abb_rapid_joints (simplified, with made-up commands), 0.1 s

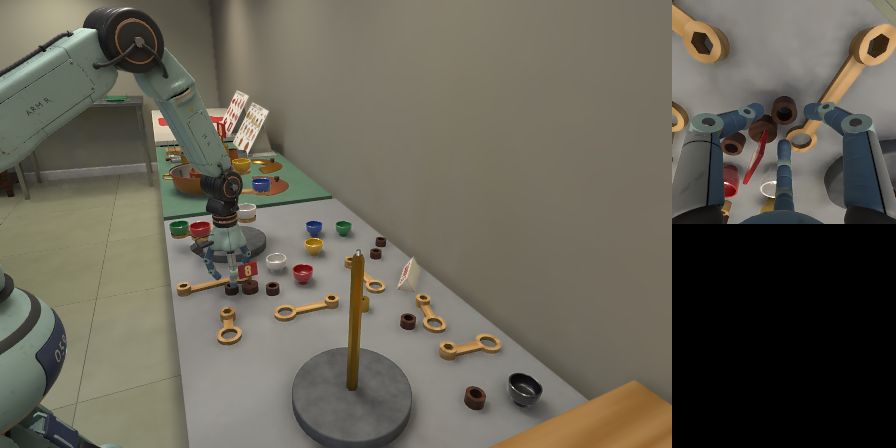R joints -24 46 105 -6 23 -59, 426 203 50, 0 0 -100, 2 100 0, 53, tips 0 -34 147, 29 17 147, -29 17 147. Torso joints 301. Base. Camera 291 -719 595, 39 83 -40, 91 -42 2
MoveAbsJ [-24.2,45.7,105.4,-6.2,23.5,-59.2], v10, fine, tool0;
g_MoveTo 52.5;
Set_thumb [0.0,-34.5,146.6];
Set_index [29.4,17.3,146.6];
Set_middle [-29.5,17.3,146.6];
Set_torso [300.6];
Set_base [0.0,0.0,0.0];

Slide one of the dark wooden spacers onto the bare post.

MoveAbsJ [-23.9,48.0,104.9,-5.4,21.1,-60.2], v150, fine, tool0;
g_MoveTo 52.7;
Set_thumb [0.0,-34.1,146.8];
Set_index [29.6,17.5,146.8];
Set_middle [-29.7,17.5,146.8];
Set_base [-0.1,0.2,0.0];
